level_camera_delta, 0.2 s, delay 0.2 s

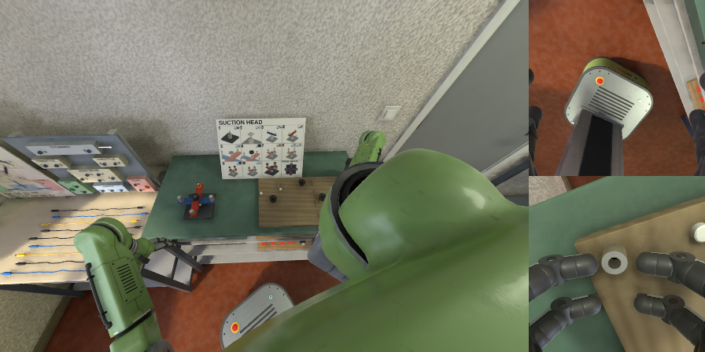R 433 722 549, 0 100 0, -26 0 -97, 26, tips 18 -21 130, 18 21 131, -18 21 131, -18 -21 131. L -388 674 145, 0 100 0, 44 0 90, 126, tips 18 74 147, 18 -74 147, -18 -74 147, -18 74 147. Base. Head -35 52. Camera 744, 0 79 62, 100 0 0

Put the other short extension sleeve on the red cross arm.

R500503500500500500499t500501500i500499500m500499500r500501500 L500500500500500500500 B500500500
